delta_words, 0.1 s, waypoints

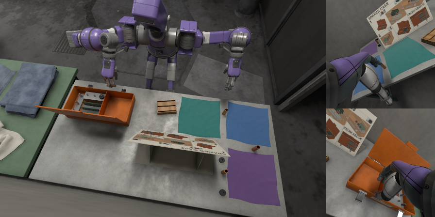R -266 783 577, 0 100 0, -22 0 -98, 32, tips 15 23 124, 24 70 125, 7 71 125, -10 41 66. L 369 797 601, 0 100 0, 4 0 100, 96, tips 15 12 123, 23 -106 124, 6 -106 125, -10 -40 66. Base. Camera 955, 1 89 46, 100 -1 0

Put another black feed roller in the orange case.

R near 1 tipaway 0t500501500i500499500m500499500r500500500 L right 1 down 1 near 1 tipaway 0t500500500i499500500m500500500r500500500 B519523515
